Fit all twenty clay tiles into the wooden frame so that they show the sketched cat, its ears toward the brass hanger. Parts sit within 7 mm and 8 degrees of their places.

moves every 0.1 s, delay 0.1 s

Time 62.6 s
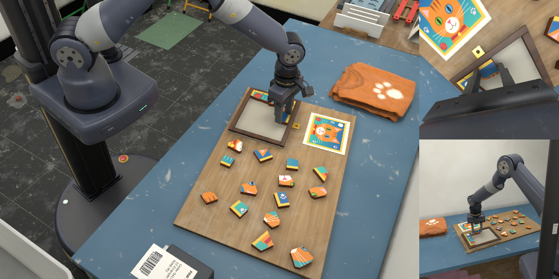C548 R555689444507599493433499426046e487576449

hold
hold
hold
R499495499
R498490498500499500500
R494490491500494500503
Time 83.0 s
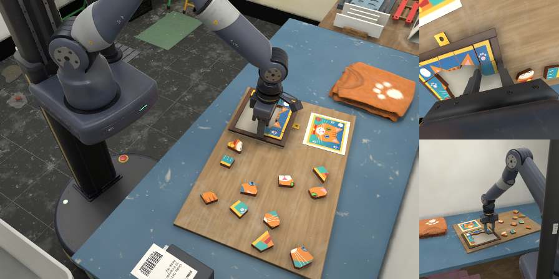C548 R538691432499600500461499408040e481570440

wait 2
R498494499
R497490498500500500497
R492489493
R485491487500501500500
R477494478500502499500
R471497472500502500500
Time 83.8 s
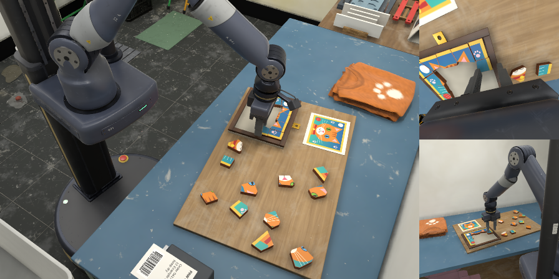C548 R535687429499600500460499408037e478567439

R468499470500502500500
R467499469499502500500
R468499469499502500500
R469500471500502500500
R474506476500502500500
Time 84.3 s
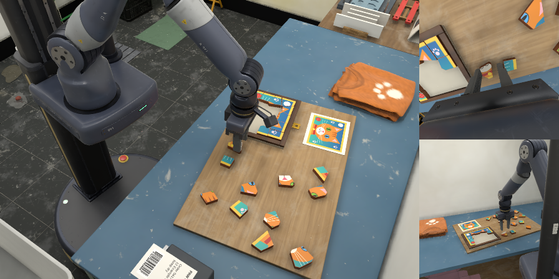C548 R519686412500600499457499410037e469561430

R481510482
R489507491
hold
hold
hold
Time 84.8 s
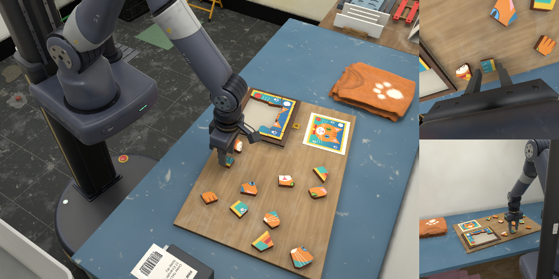C548 R510689405500600500455500411037e467561425

hold
R499504499
R499508499500501500500
R499508500
R500505500
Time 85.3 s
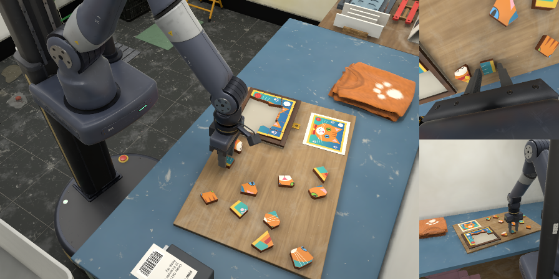C548 R510691404500600500455499411037e468562425

R499502500
hold
R499500500500500500489
hold
hold
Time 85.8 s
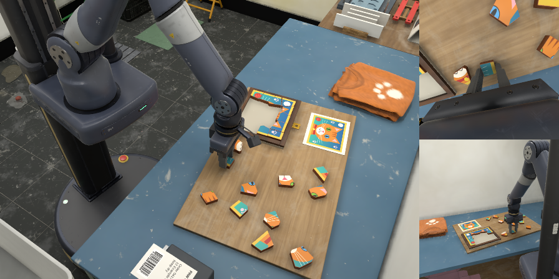C548 R511693404500600499454499411030e469563424

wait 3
R499490500
R500481502
R505480510500499500500
R512485520500498500500
R521491532500497500500
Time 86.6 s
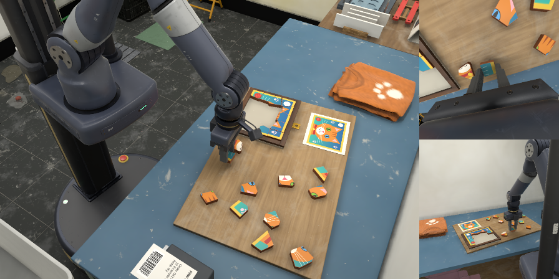C548 R511688405500600499455499411030e466560427

R527497541500497500500
R530499545501496500500
R528500543501496500500
R523503536501497500500
R516507526
